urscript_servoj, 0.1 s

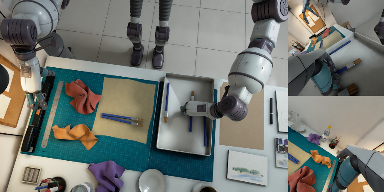R joints 37 27 -3 109 25 -91 10, 707 -339 226, 0 0 -100, 100 0 0, 119, tips 21 -14 152, 30 130 154, 6 130 155. L joints 49 43 -43 77 89 -71 -76, 665 287 8, 0 0 -100, -5 100 0, 0, tips 24 -44 133, 27 -70 135, 9 -54 84. Torso joints 530. Base. Camera 924 78 1038, -29 -3 -96, -14 99 1
servoj([0.6427, 0.4677, -0.0439, 1.9029, 0.4339, -1.5809, 0.1828]) # right
rq_move(0) # right
set_thumb([0.021, -0.014, 0.152]) # right
set_index([0.030, 0.130, 0.154]) # right
set_middle([0.006, 0.130, 0.155]) # right
servoj([0.8639, 0.7546, -0.7580, 1.3415, 1.5582, -1.2479, -1.3257]) # left
rq_move(255) # left
set_thumb([0.024, -0.044, 0.133]) # left
set_index([0.027, -0.070, 0.135]) # left
set_middle([0.009, -0.054, 0.084]) # left
set_torso([0.530])
set_base([0.000, 0.000, 0.0000])

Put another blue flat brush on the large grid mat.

servoj([0.8651, 0.7581, -0.7564, 1.3492, 1.5585, -1.2506, -1.3196]) # left
set_thumb([0.025, -0.049, 0.131]) # left
set_index([0.028, -0.066, 0.133]) # left
set_middle([0.009, -0.054, 0.081]) # left
set_base([0.000, 0.000, -0.0001])
